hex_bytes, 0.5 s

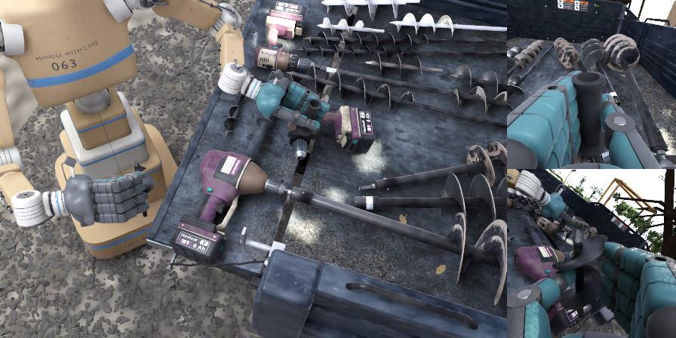R -277 1277 691, 96 9 27, 27 -60 -75, 38, tips 0 -38 180, 43 26 183, 14 26 183, -14 26 183, -43 26 183. L 208 1368 994, 90 24 -36, -34 -12 -93, 21, tips 0 24 194, 43 -23 197, 14 -23 197, -14 -23 197, -43 -23 197. Camera 1581, 2 86 51, 100 -2 0

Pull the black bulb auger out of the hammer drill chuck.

9246358929617FB399D9D80080080080080080080080080080080080080080080067671386A8229BC91DF608008008008008008008008008008007F380B80080280D
